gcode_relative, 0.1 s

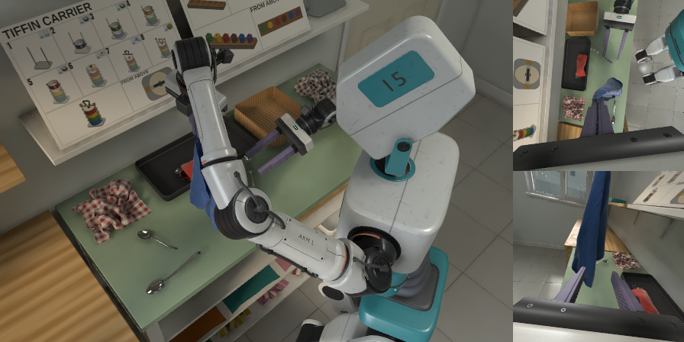R 440 -57 984, 52 77 -37, 84 -54 6, 62. L 503 121 1232, 17 -22 -96, -97 16 -21, 2. Base. Camera 51 764 1942, 29 -61 -74, -90 -43 0

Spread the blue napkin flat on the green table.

T2 G91 G1 X0.2 Y-0.7 Z0.2 A-0.5 B0.5 C3.3 S2.9
